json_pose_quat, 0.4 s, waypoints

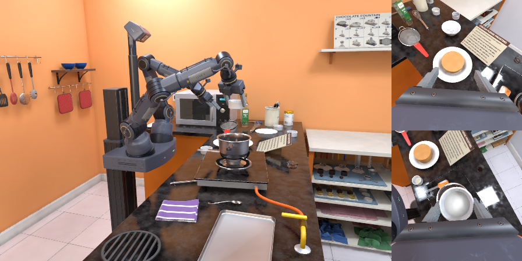R 599 -180 1230, 16 47 -86, 94 -34 -1, 73. L 399 227 1146, 53 47 -71, 65 -76 -1, 88. Base. Camera 809 -1522 1430, -28 93 -24, 96 29 -1
{"right": {"position": [0.599, -0.180, 1.230], "rotation": [0.153, -0.791, -0.554, -0.211], "gripper": 0.073}, "left": {"position": [0.399, 0.227, 1.146], "rotation": [0.136, -0.866, -0.321, -0.358], "gripper": 0.088}, "base": [0.000, 0.000, 0.000]}

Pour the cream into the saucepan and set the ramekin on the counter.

{"right": {"position": [0.595, -0.179, 1.233], "rotation": [0.151, -0.790, -0.554, -0.212], "gripper": 0.067}, "left": {"position": [0.396, 0.228, 1.147], "rotation": [0.135, -0.866, -0.321, -0.360]}, "base": [0.023, -0.012, -0.021]}
